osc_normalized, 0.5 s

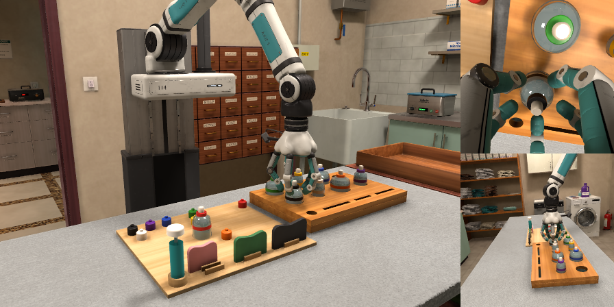R 592 172 75, 0 0 -100, 56 83 0, 51, tips 0 -34 146, 32 -10 146, 19 27 146, -19 27 146, -32 -10 146. Base. Camera 1358 -375 382, -88 42 -23, 43 90 -1

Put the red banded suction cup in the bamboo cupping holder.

[0.060, -0.534, 0.309, 0.000, 0.000, 0.000, 0.49, 0.000, 0.019, -0.008, -0.018, 0.008, -0.005, -0.008, -0.016, -0.005, 0.008, -0.013, -0.005, 0.021, 0.005, -0.005, 0.000, 0.000, 0.000]
